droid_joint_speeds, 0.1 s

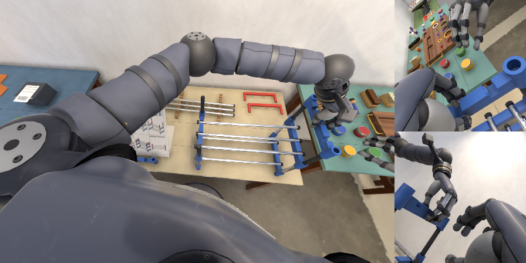R joints 2 61 -6 73 163 -77 -103, 478 -394 323, 40 77 -50, 23 44 87, 36, tips 15 21 124, 24 72 126, 6 72 125, -10 40 66, -21 39 60. L joints 84 -7 -89 71 79 -52 10, 497 -244 330, -1 -3 -100, -34 94 -2, 12, tips 15 -33 124, 23 -61 125, 6 -61 124, -10 -43 56, -22 -42 51. Torso joints 758. Base. Head 25 63. Camera 108 26 749, 41 19 -89, 42 -91 0

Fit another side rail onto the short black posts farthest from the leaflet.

[0.01, 0.00, 0.00, 0.00, 0.00, 0.00, 0.00, 0.63, 0.000, 0.000, 0.000, 0.000, 0.000, 0.000, 0.000, 0.000, 0.000, 0.000, 0.000, 0.000, 0.000, 0.000, 0.000, -0.09, 0.02, -0.04, -0.01, -0.06, 0.06, -0.01, 1.00, 0.000, 0.000, 0.000, 0.000, 0.000, 0.000, 0.000, 0.000, 0.000, 0.000, 0.000, 0.000, 0.000, 0.000, 0.000, 0.000, 0.000, 0.000, 0.00, 0.00, 0.00]
